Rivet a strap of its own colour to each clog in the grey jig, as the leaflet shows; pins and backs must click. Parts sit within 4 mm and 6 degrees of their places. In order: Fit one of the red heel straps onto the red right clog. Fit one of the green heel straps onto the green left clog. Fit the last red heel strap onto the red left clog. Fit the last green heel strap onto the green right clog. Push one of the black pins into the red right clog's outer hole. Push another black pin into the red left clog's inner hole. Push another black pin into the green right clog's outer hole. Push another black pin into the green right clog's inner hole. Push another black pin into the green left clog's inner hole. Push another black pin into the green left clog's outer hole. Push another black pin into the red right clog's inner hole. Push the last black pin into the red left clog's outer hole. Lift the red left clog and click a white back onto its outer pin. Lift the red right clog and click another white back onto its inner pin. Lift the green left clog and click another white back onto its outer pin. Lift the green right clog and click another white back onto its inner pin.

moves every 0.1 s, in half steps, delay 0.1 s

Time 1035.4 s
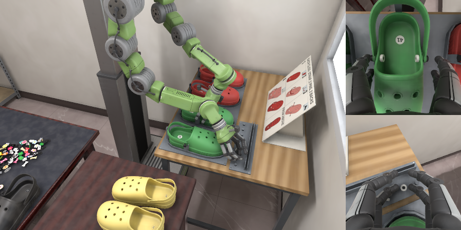C541 R561719432555570454436500423021t519481646i518519647m482519647r482481647e456654484 L529715504467594513536500593126t518576646i518423645m482424645r482576646e504633553

R499500502
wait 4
R499498502
R501498503
hold
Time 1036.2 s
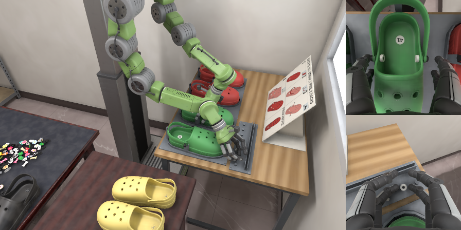C541 R561720432555570454436500423021t519481646i518519647m482519647r482481647e456654484 L529715504467594513536500593126t518576646i518423645m482424645r482576646e504633553

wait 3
R497498501
hold
hold
Rt500502500i500496500m500497500r500503500
Rt500505500i500494500m500495500r500505500
Rm500494500r500505500
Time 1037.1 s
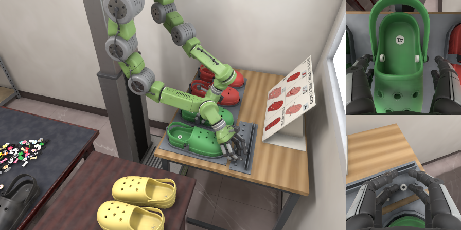C541 R561719432555570454436500423021t519482646i518518647m482518647r482481647e456654484 L529715504467594513536500593126t518576646i518423645m482424645r482576646e504633553

Rt500505500i500494500m500494500r500505500
Rt500505501i500494500m500499500r500501500
Rt500505500i500494499
Rt500505500i500494499m500500499
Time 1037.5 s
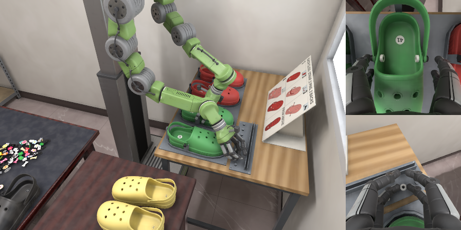C541 R561719432555570454436500423007t519488647i518511647m482514647r482485647e456654484 L529715504467594513536500593126t518576646i518423645m482424645r482576646e504633553

Rt500506499i500495499
Rt500501499i500498499m500496498r500504498
Rt500503498i500494497m500491497r500509497
Ri500495498m500492498r500507498
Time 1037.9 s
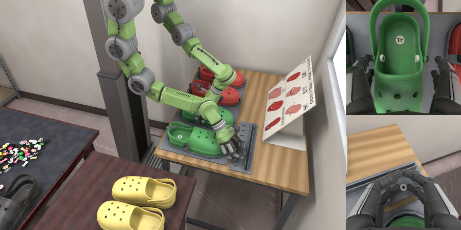C541 R561719432555570454436500423000t519493647i518507647m482515647r482485647e456654484 L529715504467594513536500593126t518576646i518423645m482424645r482576646e504633553

R497494501t500505497i500492496m500489496r500511496
R497492501t500502499i500497499m500494498r500506498
R499486502
R499482502
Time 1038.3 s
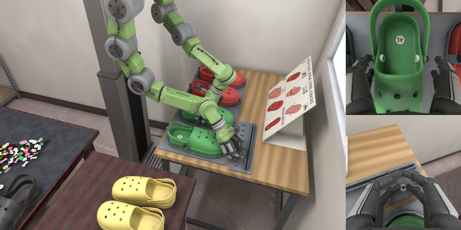C541 R561719432555570454436500423000t519493646i518505646m482513646r482486647e456654484 L529715504467594513536500593126t518576646i518423645m482424645r482576646e504633553

R499482502
R499486502
hold
hold
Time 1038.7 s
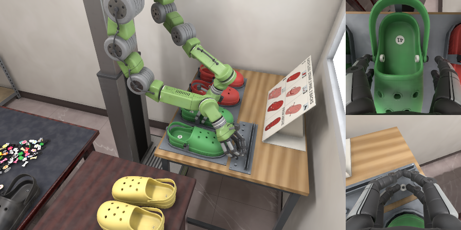C541 R561716432555570454436500423000t519492646i518505646m482513646r482486647e455654484 L529715504467594513536500593126t518576646i518423645m482424645r482576646e504633553

hold
R494482490 L499490502
R491464476 L499482502
R483448458501500498500 L499474502
